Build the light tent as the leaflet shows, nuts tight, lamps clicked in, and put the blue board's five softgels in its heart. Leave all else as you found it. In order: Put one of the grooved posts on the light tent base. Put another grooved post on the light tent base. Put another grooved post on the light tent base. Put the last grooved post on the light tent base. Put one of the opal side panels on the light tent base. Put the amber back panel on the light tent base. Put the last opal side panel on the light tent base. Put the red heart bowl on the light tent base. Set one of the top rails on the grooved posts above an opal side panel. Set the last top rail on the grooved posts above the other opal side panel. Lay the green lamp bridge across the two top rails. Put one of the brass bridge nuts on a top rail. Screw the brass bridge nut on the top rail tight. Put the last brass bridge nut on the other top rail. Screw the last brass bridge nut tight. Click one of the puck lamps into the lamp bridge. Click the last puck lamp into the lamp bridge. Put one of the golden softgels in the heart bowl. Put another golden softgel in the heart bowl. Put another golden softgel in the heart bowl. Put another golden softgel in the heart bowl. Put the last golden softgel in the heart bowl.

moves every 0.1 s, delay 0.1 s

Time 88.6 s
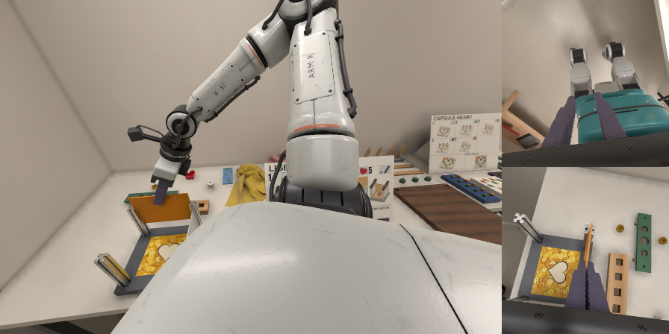C535 R429597334453588495488500599002e519490340 L446570215533594491526500597034e413522148 E425535

R501526500
R501524500
R500518500
R500511500
R500505500
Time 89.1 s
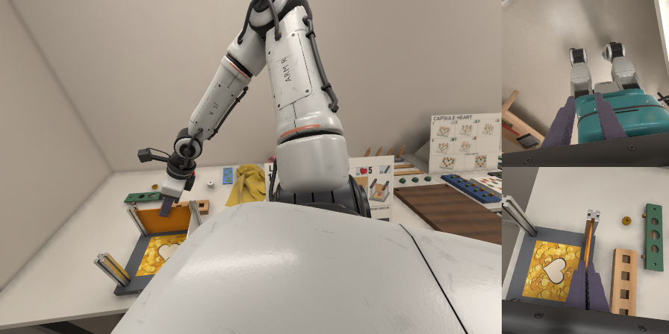C535 R429608334453588495488500599002e508491339 L446570215533594491526500597034e413522148 E425535

hold
hold
R500500500499500500515
hold
hold
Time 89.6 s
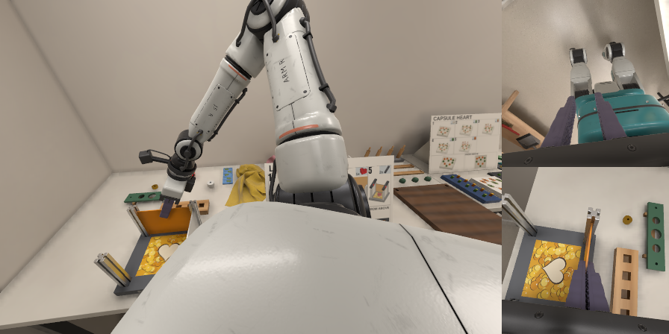C535 R429609334453588494488501599002e509492340 L446570215533594491526500597034e413522147 E425535

hold
hold
hold
hold
hold
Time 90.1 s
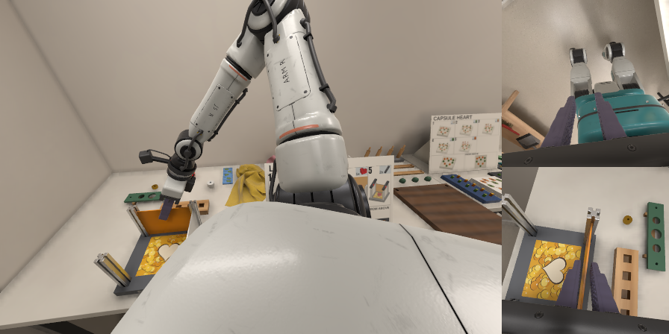C535 R429609334453588494488501599017e509492340 L446570215533594491526500597034e413522148 E425535

hold
R500488500
R500476501501501500500
R502471502501502500500
R505472506500504499508
